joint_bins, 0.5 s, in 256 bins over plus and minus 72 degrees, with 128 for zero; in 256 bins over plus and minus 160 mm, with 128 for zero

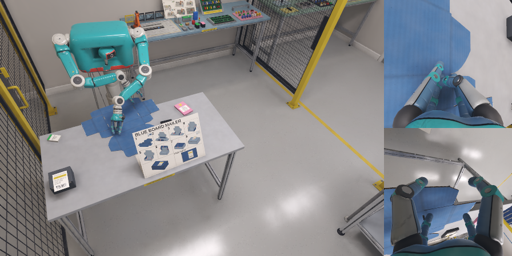R joints 58 -2 -80 91 39 -71 36, 289 172 874, 18 40 -90, 34 83 44, 99, tips 0 -56 123, 56 0 123, 0 56 123, -56 0 123. L joints 64 12 -73 57 -147 46 54, 630 1 878, 63 -22 -74, 70 -26 67, 0, tips 0 -15 111, 20 0 131, 0 -17 128, -18 0 131. Torso joints 527. Base. Camera 1853 125 2185, -64 22 -74, 27 96 5

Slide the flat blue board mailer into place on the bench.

131 120 130 114 132 134 119 198 128 128 128 128 128 128 128 128 128 128 128 128 128 128 128 128 128 128 128 0 128 127 127 128 128 128 128 128 127 128 128 128 128 128 128 128
